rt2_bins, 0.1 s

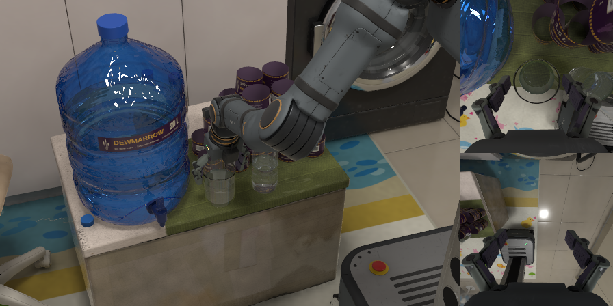R 641 -216 801, 0 0 -100, 0 -100 0, 106. L 358 455 468, 26 4 -97, 18 -98 0, 96. Camera -890 767 1581, 75 -20 -63, -27 -96 -2

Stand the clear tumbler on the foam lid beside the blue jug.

0 128 128 128 128 128 128 0 125 128 140 128 128 128 24
